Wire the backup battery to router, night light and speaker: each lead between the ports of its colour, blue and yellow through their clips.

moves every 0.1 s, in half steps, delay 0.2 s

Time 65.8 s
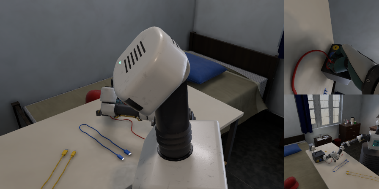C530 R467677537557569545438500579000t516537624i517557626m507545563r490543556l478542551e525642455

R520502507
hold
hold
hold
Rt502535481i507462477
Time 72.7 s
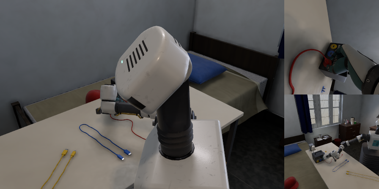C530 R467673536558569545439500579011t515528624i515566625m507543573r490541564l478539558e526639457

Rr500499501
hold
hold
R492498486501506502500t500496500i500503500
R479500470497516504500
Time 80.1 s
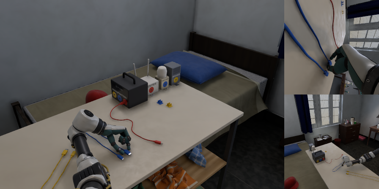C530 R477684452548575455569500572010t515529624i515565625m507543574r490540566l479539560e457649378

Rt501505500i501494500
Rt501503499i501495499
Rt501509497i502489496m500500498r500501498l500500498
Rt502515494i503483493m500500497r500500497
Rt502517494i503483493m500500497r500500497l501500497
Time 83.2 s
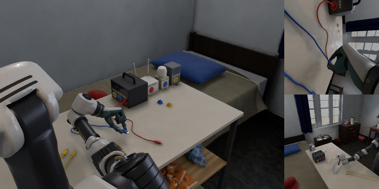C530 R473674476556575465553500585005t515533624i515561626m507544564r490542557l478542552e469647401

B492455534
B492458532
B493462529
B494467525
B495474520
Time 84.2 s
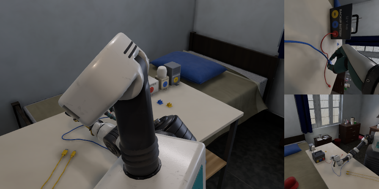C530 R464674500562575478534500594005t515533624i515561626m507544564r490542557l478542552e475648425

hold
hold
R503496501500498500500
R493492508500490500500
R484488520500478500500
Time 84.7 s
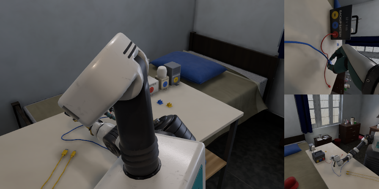C530 R463674500562575478534500594005t515533624i515561626m507544564r490542557l478542552e475648426

R472482540500456500500
R465478560501440502500
R462474576501430502500t501509497
R458474587501424502500t501511497i502489497m499501499
R460476594500422500500t501512496i502488496
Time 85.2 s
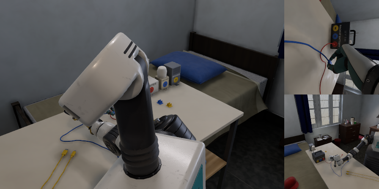C530 R458671509566575495507500600005t515533624i515561626m507544564r490542557l478542552e475647426

R466480596501426502500t501514496i502486495r500501499
R482486587501438502500t502515495i503484494
R499490573503454501500t502517494i503483494
R511494549503474501500
R516496525501488502500
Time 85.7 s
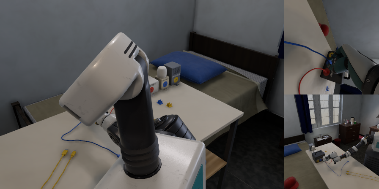C530 R448667534556576534447501585004t515533624i516560625m506545563r490543556l478542551e478642432

R511498508t502514496i502486495
Rt502509498i501491497m500500499l500500499
Rt501507498i500493498
R503494496t501508498m500499500
Rr500500501l501500501
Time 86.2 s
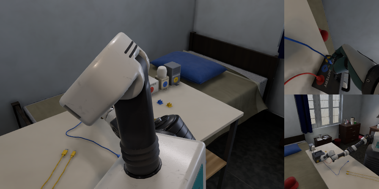C530 R450667541551576541437500578005t515533624i516560626m506545563r490543556l478542551e481639435

hold
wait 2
R503496496
R504496498 B499499502
R505496497 B498498503
R505494497501502502500 B498498503
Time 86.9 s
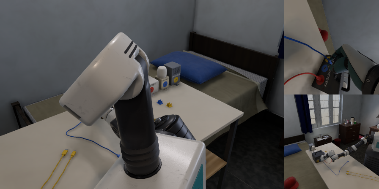C530 R450667541551576541437500578005t515533624i515561626m506545563r490543557l479542552e481639435

R507494496 B498498503
R505494497500502500500 B497497504
R507496496 B496497505
R510494497500502500500 B496496506
R511496496500504500500 B496496506
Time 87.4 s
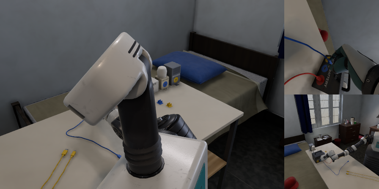C530 R450667541551576541437500578005t515533624i515561626m506545563r490543557l479542552e482639436

R511496499 B496495507
R511496499500504500500 B495495508
R512494498 B494494509
R514494497502504499500 B494494509
R515494499502504499500 B493493509
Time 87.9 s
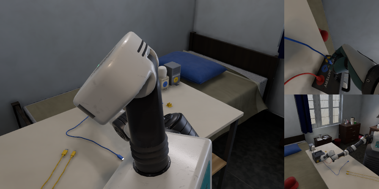C530 R450667542551576541437500578005t515533624i515561626m506545563r490543557l479542552e483639437

R515496499500506500500 B493493510
R517496498 B493493511
R517496498500504500500 B492492512
R517496498500506500500 B492492512
R518494499500506500500 B492492512
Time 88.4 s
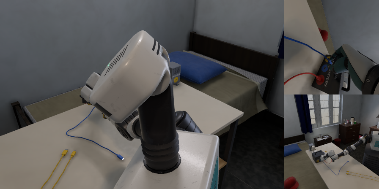C530 R450667542551576541437500578005t515533624i515561626m506545563r490543557l479542552e485640438

R518494499500506500500 B491491513
R520496498500506500500 B491491514
R521496500500506500500 B491491514
R520494498500506500500 B490490515
R522494499500506500500 B490489515
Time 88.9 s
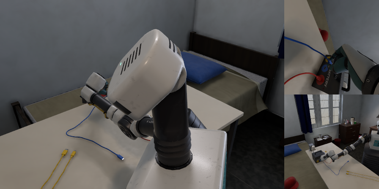C530 R450667541551576541437500578005t515533624i515561626m506545563r490543557l479542552e488640440

R524496498500506500500 B490489515
R522496499500508500500 B489490516
R522496499500508500500 B489489517
R524494498503508501500 B489489517
R523496501503506501500 B489489517
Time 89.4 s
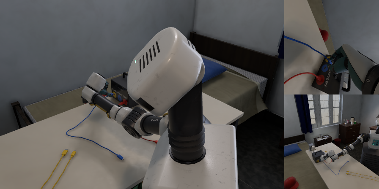C530 R450667542551576541437501578005t515533624i515561626m506545563r490543557l479542552e491641443

R523496501500506500500 B489489517
R525494500500508500500 B489488517
R524496498500508500500 B488488517
R525496500500508500500 B488488518
R527494499500508500500 B488488518
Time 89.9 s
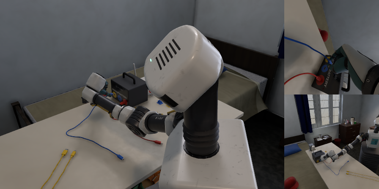C530 R450667541551576541437500578005t515533624i515561626m506545563r490543557l479542552e495642446

R525494500500508500500 B488488518
R525496500500508500500 B488487518
R527496499500508500500 B488487518
R526496502500508500500 B488488518
R526494502500508500500 B488488519
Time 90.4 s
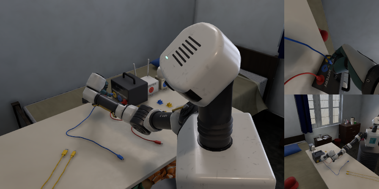C530 R450667541551576541437500578005t515533624i515561626m506545563r490543557l479542552e499643450

R527494499500508500500 B488488519
R526496497500508500500 B488487518
R528496501500508500500 B488488517
R526496502500508500500 B488488518
R525494500500508500500 B488488518
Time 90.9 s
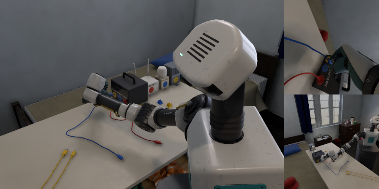C530 R450667541551576541437500578005t515533624i515561626m506545563r490543557l479542552e503644455

R524496498500508500500 B488488518
R525496500500508500500 B488488518
R525496500500508500500 B489488518
R524494503500506500500 B489488517
R523496501500506500500 B489489517
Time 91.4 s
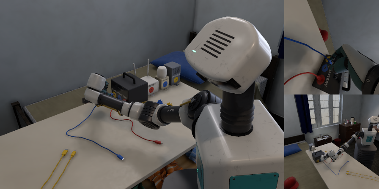C530 R450667541551576541437500578005t515533624i515561626m506545563r490543557l479542552e507645460

R525496500500508500500 B489489517
R525494500500508500500 B489489516
R523494501500508500500 B489489516
R523496501500506500500 B489489516
R522496499500506500500 B490489516
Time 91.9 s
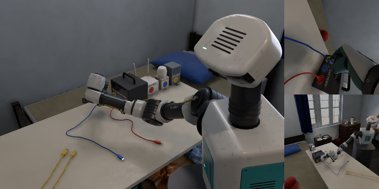C530 R450667541551576541437500578005t515533624i515561626m506545563r490543557l479542552e510645465

R522496499500506500500 B490490515
R521496500500506500500 B490490514
R521494500500506500500 B491491514
R521496500500506500500 B491491514
R519496501500506500500 B491491513
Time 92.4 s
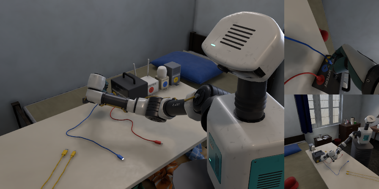C530 R450667541551576541437500577005t515533624i515561626m506545563r490543557l479542552e513645471

R519494501500506500500 B492491512
R519496501500506500500 B492492512
R518496499500506500500 B492493511
R517494498 B493493511
R518494499500504500500 B493493511
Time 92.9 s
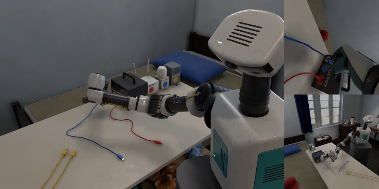C530 R450667542551576541437500578005t515533624i515561626m506545563r490543557l479542552e515644476

R514498501500504500500 B494493510
R513498500500504500500 B494494509
R513496500500504500500 B494494508
R512494498500504500500 B495495507
R513492500 B496495507
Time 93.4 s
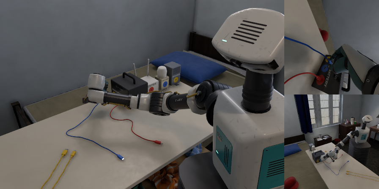C530 R450667542551576541437500577005t515533624i515561626m506545563r490543557l479542552e517644480

R511496499500502500500 B496496506
R509496500500504500500 B496497506
R509496500 B496497505
R508494498 B497497504
R509496500 B498497503
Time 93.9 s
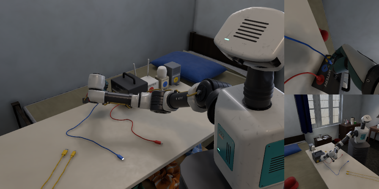C530 R450667541551576541437501578005t515533624i515561626m506545563r490543557l479542552e518643483

R506496499501502502500 B498498503
B499499502
R505496497 B499499502
hold
hold
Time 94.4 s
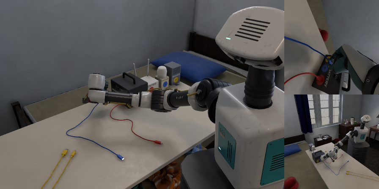C530 R450667542551576541437500578005t515533624i515561626m506545563r490543557l479542552e518643484

hold
hold
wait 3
R506502499
R510508501500502500500
R515518506
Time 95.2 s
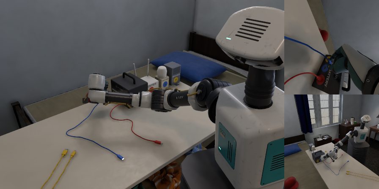C530 R450667541551576541437500578005t515533624i515561626m506545563r490543557l479542552e519643485

R516526509500504500500
R520530512500506500500
R521528509
R521522509501502502500
R518514508501502502500
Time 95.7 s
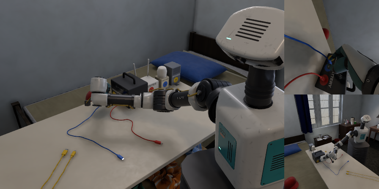C530 R453673543552576539439500580005t515533624i515561626m506545563r490543557l479542552e521644485

R515504508
R515500506
R512496505
R511494503
R508496502t500509497i502491497
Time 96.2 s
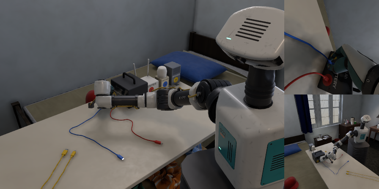C530 R457677546552576539441500580005t515533624i515561626m506545563r490543557l479542552e525643488

R508496502t499511497i502489497r500500499
Rt499513496i502488496
Rt500514495i502487495l500500499
Rt500516495i502485495
Rt500518494i502484494m500501500
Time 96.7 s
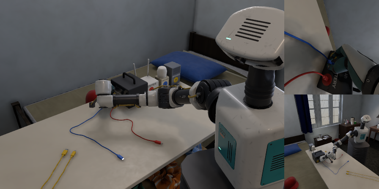C530 R457677546552576539440499580004t516533624i516560626m506545563r490543556l479542552e526642489

Rt500517494
Ri503483494
hold
hold
Rt501525490i504476489
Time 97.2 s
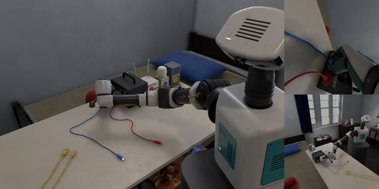C530 R458677546552576539440500580004t516534624i516560625m506545563r490543556l478542551e526642489

Rt502529487i505471486
Rt502530487
hold
hold
R508498502
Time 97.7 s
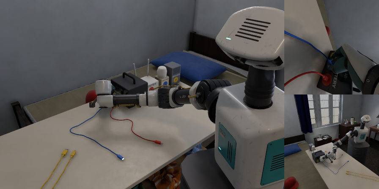C530 R458677547552576539440500580003t516534624i516560625m506545563r490543556l478542551e526642489

R511498503
R512496505
R512496505
R514498504
R514498504
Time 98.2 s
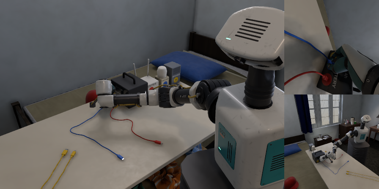C530 R458677547552576539440499580003t516534624i516560625m506545563r490543556l478542551e527641490

R514498504
R512498505499502498500
hold
hold
hold
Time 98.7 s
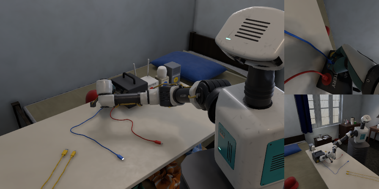C530 R458677547552576539440500580003t516534624i516560625m506545563r490543556l478542551e528640491

Rt501532485i506468484
Rt501533484i506468483
hold
Ri506467483
hold
hold
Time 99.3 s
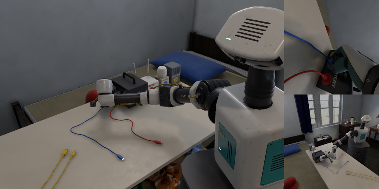C530 R459677547552576538441500581003t516535624i517560625m506545563r490543556l478542551e528640491

R512498505
R514498504
R516500505
R517500507
R518500508
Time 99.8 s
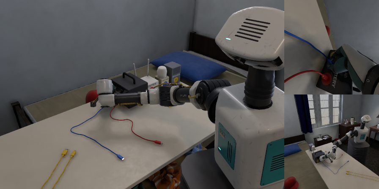C530 R459677547552576538440500580003t516535624i516560625m506545563r490543556l478542551e528640491

R518500508
R517500507
hold
hold
hold
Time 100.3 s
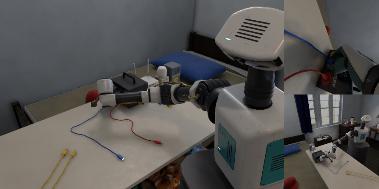C530 R459677547551577539440500580003t516535624i516560625m506545563r490543556l478542551e529639493

hold
R514502504
R510502501
R504502500
R503500496
R504500498
hold
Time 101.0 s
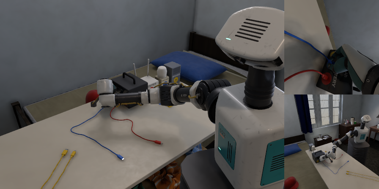C530 R459677547552576538441500580003t515535624i516560625m506545563r490543556l478542551e528640492

hold
hold
hold
R503500496
R500500496t502525490i505474489
Rt501509497i502491497
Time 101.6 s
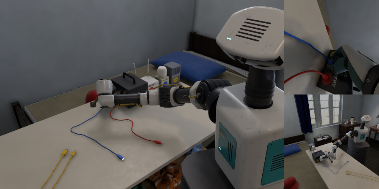C530 R459677547552576538441500581003t514535624i516560625m506545563r490543556l478542551e528641491

R500498496t501499500i500501500
Rt501497500i500503500
Rt500496500i499505500
Rt501492500i499507500m500498503r500498503l500499504
Rt501494500i500505500m500499504r500497504l500499503
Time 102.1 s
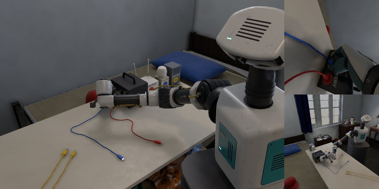C530 R459678547553576538441500581007t514532624i516562626m506545563r490543556l478542551e527642490

Ri500502500m500500505r500499505l501498505
R504494498m500500504r500499503l500500503
R501488497m500498505l500500503
R497480495m500498504r500500502l500500503
R490468490m500499503r500500502l500500502
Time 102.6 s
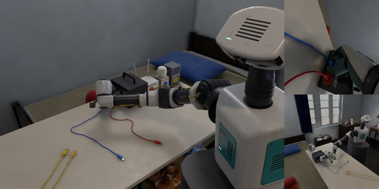C530 R458678546553576538441500581016t515525624i515568626m506544568r490541561l478540556e527642490

R485460485m500500502r500500502
R481460483m500501502r500500502l501500501
R484466484r500500502
R492480489r500500502
R500490496m500501501l500499501
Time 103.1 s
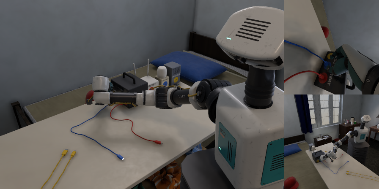C530 R455671544552576538441500581015t515525624i515568626m506542573r490540564l478540559e523642488

hold
hold
hold
R495496482501496502500i500501500
R485498460501490502500
R471500427498484501500
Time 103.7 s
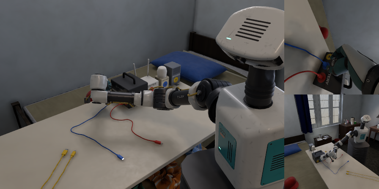C530 R454669543552576538441500581016t515525624i515568626m506544574r490540566l478539560e521642487

R460502401498480501500
R450502384499476503500
R447502378497472504500
R448504376496472502500
R448504376496472502500
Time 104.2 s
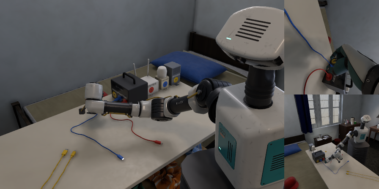C530 R444670521544577546428499569016t515525624i515569626m506544574r490540566l478539560e518651478

R445504375496472502500
R446502377498474501500
R446502377498474501500
R448504376496472502500
R447504378496472502500
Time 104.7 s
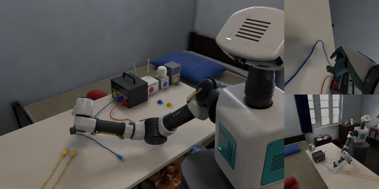C530 R429672489531579554413500550016t515525624i515569626m506544574r490540566l478539560e510662455

R447504378496472502500
R449504382496474502500
R454502391496476502500
R466500416498482501500
R478500443499488503500
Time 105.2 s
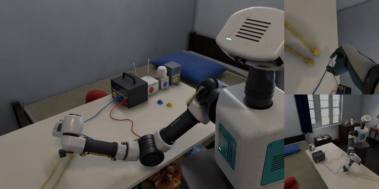C530 R415674458516580557404500527016t515525624i515569626m506544574r490540566l478539560e504664429

R491500475499494503500
hold
hold
hold
hold
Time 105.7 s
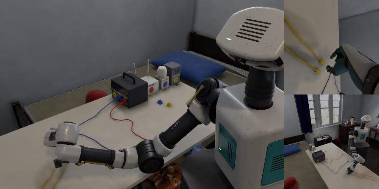C530 R411674448511581558402499520016t515525624i515569626m506544574r490540566l478539560e502663420

R503504496504500498500t500502500i500496499
R503514496508500498500t501507499i501491498m500500498r500500498l501500498
R503528494513498495500t500502500i500497500m500500499r499500500l501500500
R503534494516498496500t500498501i499503501m500500501r500500501
R503534494514498497500r500500501l500500501
R504524498509500500500m500500501
